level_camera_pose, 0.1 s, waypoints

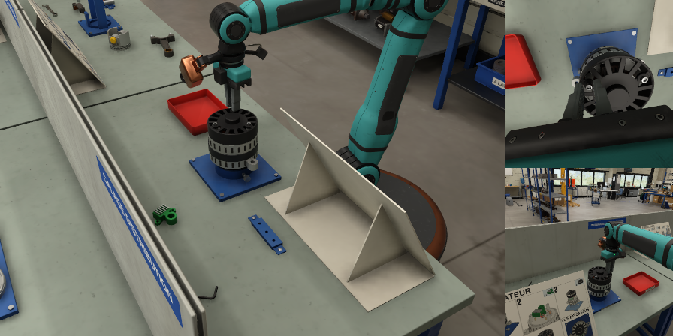R -56 704 1190, 1 100 -1, 58 -1 -81, 17. Base. Camera 894, 0 61 79, 100 1 0
R486676547501600499558499419017 B500500500

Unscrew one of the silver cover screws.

R486676547500600500524500403017
